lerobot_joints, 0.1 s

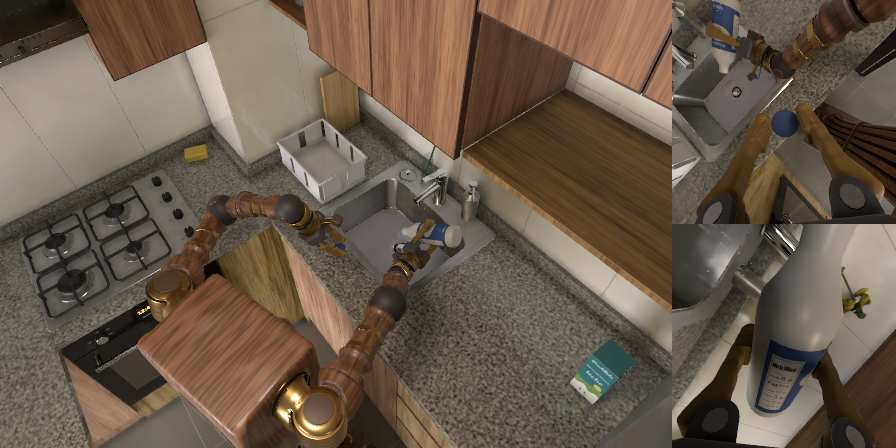R joints 86 -8 19 51 7 62 42, 745 -87 1011, 100 -2 5, -4 42 91, 66. L joints 77 30 124 121 74 93 33, 441 39 1186, 35 -40 -85, -76 -66 0, 31. Torso joints 504. Camera -112 -517 2272, 44 44 -78, 62 -78 -9
{"right_j1.pos": 86.3, "right_j2.pos": -8.4, "right_j3.pos": 18.9, "right_j4.pos": 51.4, "right_j5.pos": 7.0, "right_j6.pos": 61.8, "right_j7.pos": 42.1, "right_grip.pos": 66, "left_j1.pos": 77.2, "left_j2.pos": 30.5, "left_j3.pos": 123.8, "left_j4.pos": 120.8, "left_j5.pos": 73.9, "left_j6.pos": 92.7, "left_j7.pos": 33.1, "left_grip.pos": 31, "t1.pos": 504.4}

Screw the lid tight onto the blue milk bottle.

{"right_j1.pos": 87.1, "right_j2.pos": -5.8, "right_j3.pos": 24.3, "right_j4.pos": 54.8, "right_j5.pos": 4.9, "right_j6.pos": 61.5, "right_j7.pos": 56.2, "right_grip.pos": 57, "left_j1.pos": 77.2, "left_j2.pos": 30.4, "left_j3.pos": 123.8, "left_j4.pos": 120.8, "left_j5.pos": 73.9, "left_j6.pos": 92.8, "left_j7.pos": 33.1, "left_grip.pos": 24, "t1.pos": 504.4}
